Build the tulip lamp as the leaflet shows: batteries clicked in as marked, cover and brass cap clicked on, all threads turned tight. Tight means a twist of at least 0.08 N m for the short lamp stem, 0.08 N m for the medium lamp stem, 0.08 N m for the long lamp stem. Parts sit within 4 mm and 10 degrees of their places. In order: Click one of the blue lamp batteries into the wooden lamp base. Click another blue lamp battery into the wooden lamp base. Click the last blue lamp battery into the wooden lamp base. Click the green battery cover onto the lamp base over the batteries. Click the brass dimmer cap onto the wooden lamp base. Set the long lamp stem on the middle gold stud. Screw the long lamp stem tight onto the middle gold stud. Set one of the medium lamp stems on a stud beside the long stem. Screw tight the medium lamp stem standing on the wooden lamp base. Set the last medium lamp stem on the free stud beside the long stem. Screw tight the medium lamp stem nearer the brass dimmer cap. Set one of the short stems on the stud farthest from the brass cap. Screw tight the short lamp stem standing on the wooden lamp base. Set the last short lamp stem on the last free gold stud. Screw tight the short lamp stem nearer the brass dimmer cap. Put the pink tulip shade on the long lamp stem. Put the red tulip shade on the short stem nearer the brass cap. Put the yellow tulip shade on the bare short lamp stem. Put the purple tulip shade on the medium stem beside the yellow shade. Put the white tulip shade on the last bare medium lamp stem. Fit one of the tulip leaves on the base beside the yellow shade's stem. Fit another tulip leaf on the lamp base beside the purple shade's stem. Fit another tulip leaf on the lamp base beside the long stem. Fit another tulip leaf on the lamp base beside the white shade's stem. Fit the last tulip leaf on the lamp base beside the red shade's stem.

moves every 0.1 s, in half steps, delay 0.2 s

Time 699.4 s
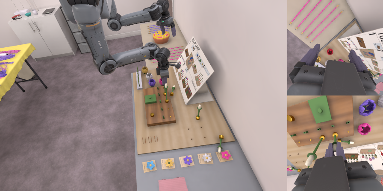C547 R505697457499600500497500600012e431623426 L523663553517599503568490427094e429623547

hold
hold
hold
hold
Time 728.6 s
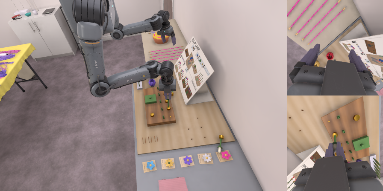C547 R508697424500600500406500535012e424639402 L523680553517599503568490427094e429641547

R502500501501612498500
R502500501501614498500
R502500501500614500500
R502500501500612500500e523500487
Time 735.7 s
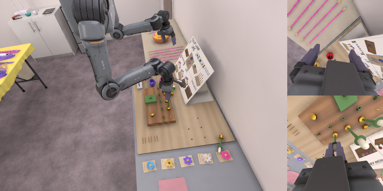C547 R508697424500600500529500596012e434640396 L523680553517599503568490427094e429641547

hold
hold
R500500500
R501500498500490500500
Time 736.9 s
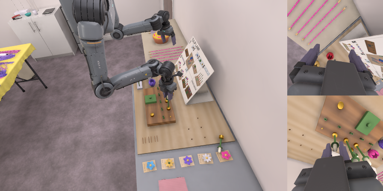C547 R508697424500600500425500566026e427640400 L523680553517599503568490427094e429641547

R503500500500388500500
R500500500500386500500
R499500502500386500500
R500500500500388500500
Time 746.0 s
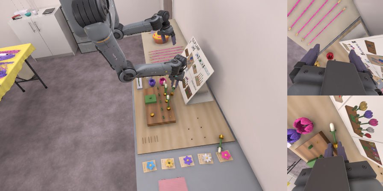C547 R521716467484599505594517470017e455639425 L523680553517599503568490427094e429641547

hold
R498518506
R496538512
R494548508
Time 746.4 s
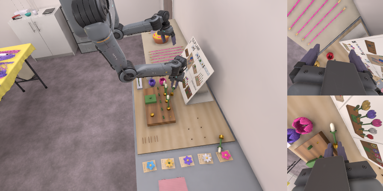C547 R521716467483598506594518470017e455639425 L523680553517599503568490427094e429641547

R492548504
R494538501
R496528499
R497514500
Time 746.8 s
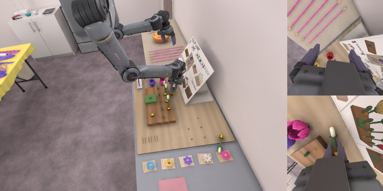C547 R520726469483598505594518470017e459638424 L523680553517599503568490427094e429641547

hold
hold
R500500500500500500482
hold
hold
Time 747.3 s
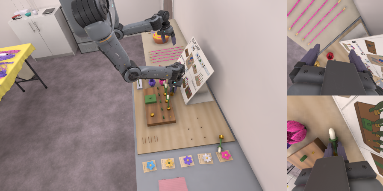C547 R519730469483598506594518470017e460638423 L523680553517599503568490427094e429641547

hold
hold
hold
hold
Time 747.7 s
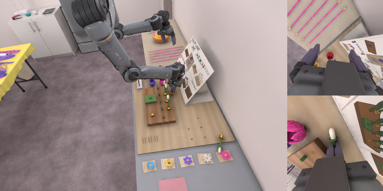C547 R519730469483598506594518470007e460638423 L523680553517599503568490427094e429641547

hold
R503480500
R506458499
R508436499
R507416498498500499500 L500500497500500500460
R503400500 L491496483498500499460
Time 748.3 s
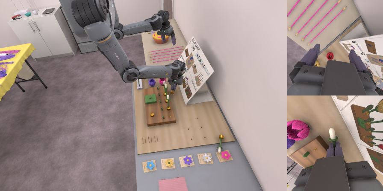C547 R520721469484598506594517470007e457639424 L523680553517599503568490427094e429641547

R496394502500500497500 L481492463498502499460
R484410505507502485500 L469488436498504496500
R472430506515504471500 L459484415496504495500
R468458508526508457500 L454484412495506496460
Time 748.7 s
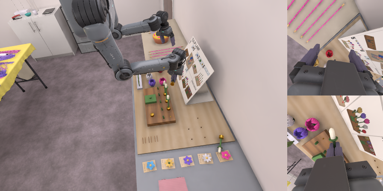C547 R520699469490599508594512469007e445640429 L519678545519598502567488427087e425640549

R473476515537510445500e405504358 L459484418494506498463
R471482518547508443500e413484322 L464484419494504498500
R464486520552506442500e416464337 L462484418492504497500
R459488521554506443500 L463482421492504497500
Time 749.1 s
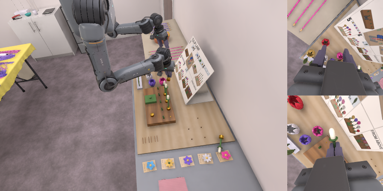C547 R515693471523594527592488463007e430641413 L511675528521598498564485425054e420639554

R457486517554506446500 L461484422494504498500
R456484514556504450500 L465484425494506498500
R456484511557504453500 L464482422494506498500
R454482510558502454500 L460482414491504498500
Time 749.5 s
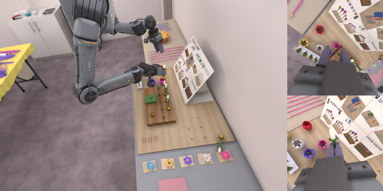C547 R506689475557559557581470450007e412633387 L502672511523597493561480424036e421637562

R451484511559498457500 L457480411491504498500
R461488505546496467500 L460482414493506500500
R476490502531498479500 L466484423493506500500
R487492500517498488500 L475488440493504500500
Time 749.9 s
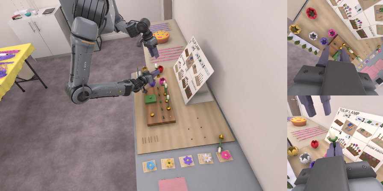C547 R495686477569510572571469437007e405629385 L493668492524596487558475423036e429636566

L481492463494502501500
L492496481
R502500501
L500498500
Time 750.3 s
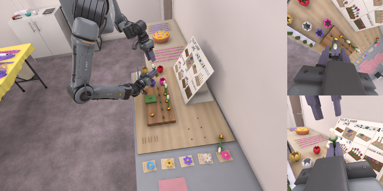C547 R493685478568497573569471434007e406630386 L488665481524596483557472422036e435636565

hold
L500502500
L502516497
L503530492
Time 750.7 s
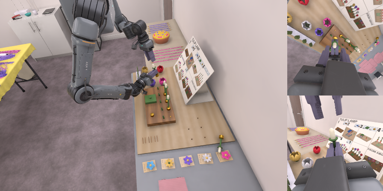C547 R493685478568497573569471434007e406630386 L488665480524596483557472422036e436636564

L506540489
L507542490
L508536493
L508526496
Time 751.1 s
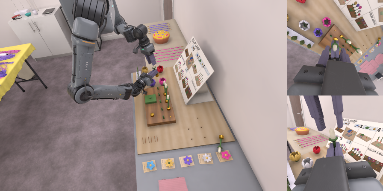C547 R493685478568497573569471434007e406630386 L489672479523596483557472423036e431638561

L504514498
hold
hold
L502500501500500500464
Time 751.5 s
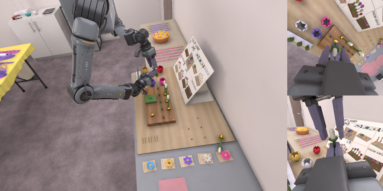C547 R493685478568497573569471434007e406630386 L490677478523596483557472423036e426639557

hold
hold
hold
hold
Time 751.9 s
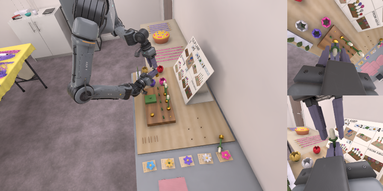C547 R493685478568497573569471434007e406630386 L490677478523596483557472423034e426639557

hold
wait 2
R500500500502500501523
hold
R500500500500500500500
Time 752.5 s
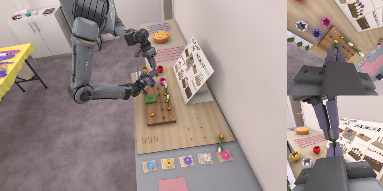C547 R493685478568497573569471434007e406630386 L490677478523596483557472423012e426639557

hold
hold
hold
R493500492
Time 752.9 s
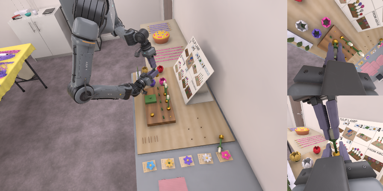C547 R493685478568497573569471434030e406630386 L490677478523596483557472423012e426639557

R478502476
R468492463495506504500
R468472460483516509500
R483466444467528520500 L501504498499494502500
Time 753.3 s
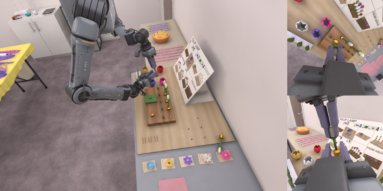C547 R489684473569499572569471433030e402627383 L490677478523596483557472423012e426639557

R508480408454542533500 L510514497500478507500
R527498377450550542500 L520530493499458514500
R535508366452550549500 L533544490500436523500
R540514369460548555500 L537554488499420527500
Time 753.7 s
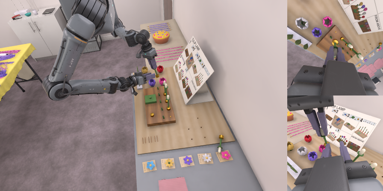C547 R488680457581530550558464427030e388616381 L491680477522596485567474430012e427639555

R550516382472542559500 L540554488502416524500
R560514400484538561500 L536552490506422522500
R571510421494534561500e580584547 L532544492507432518500
R580508435501530561500e609598569 L525538491506442515500
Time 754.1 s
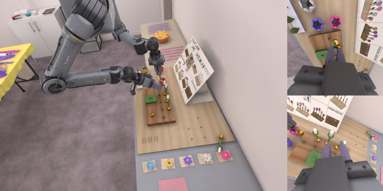C547 R498683430569572511548466419030e381614388 L499692475508600495598491481012e434641540

R580506443504528556500e625594606 L515534497504464508500
R569504453505526549500e635576607 L508526499
R548504471503518538500e614546565 L499516502500498500500
R532502482503512525500e580524524
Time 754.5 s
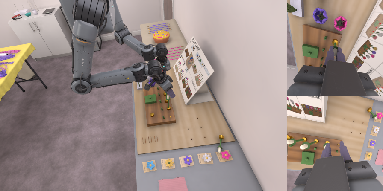C547 R516684415529596500537488408030e410636410 L504701474500600500599500517012e439640526

R517500488e543510503
R505500496500502503500e514502498
hold
hold
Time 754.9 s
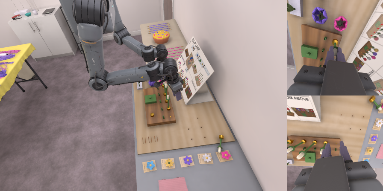C547 R521684412518598500533494406030e420640414 L504701473500600500599500517012e439640525

L501510498
L500520497
L500520497
L500516500
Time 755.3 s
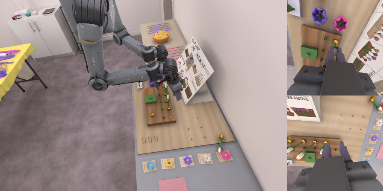C547 R520684412518598500533494406030e421639413 L504704473500600500599500517012e437640523

L500510500
L500506500500508500500
R500500500 L500506500500548500500
R500500500 L500506500500592500500
